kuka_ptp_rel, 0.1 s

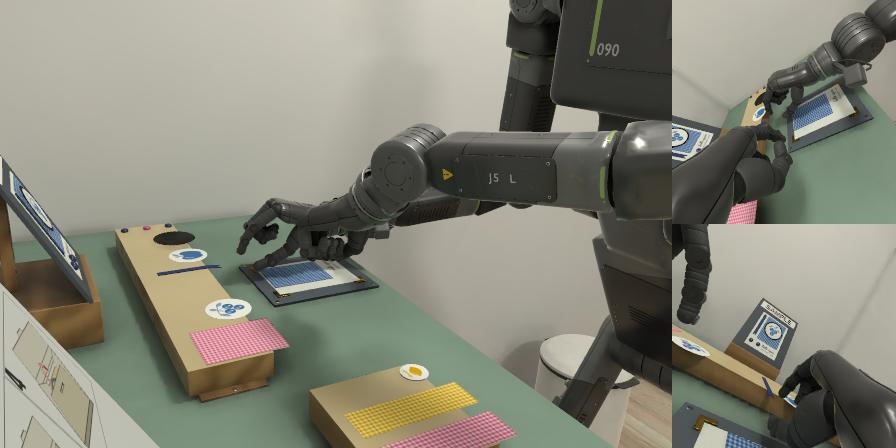R joints -8 8 5 94 -17 0 29, 499 -292 47, 76 -1 -65, 65 -11 76, 13, tips 15 27 124, 15 66 126, 6 44 74, -10 40 66, -21 39 60. L joints 62 16 -85 81 75 -40 -16, 456 -98 81, 4 -12 -99, -25 96 -12, 0, tips 33 -78 95, 29 -109 121, 5 -41 64, -10 -38 59, -22 -38 55. Torso joints 396. Base. Camera 810 545 402, -46 -83 -32, -88 47 4

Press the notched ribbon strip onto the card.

R: PTP_REL {A1 0.89, A2 0.02, A3 -0.07, A4 -1.11, A5 -0.02, A6 0.24, A7 -0.02}
R: GRIP(12.6)
L: PTP_REL {A1 0.08, A2 0.70, A3 0.06, A4 0.37, A5 0.53, A6 -0.03, A7 -0.52}
SET_torso({t1 1.1})
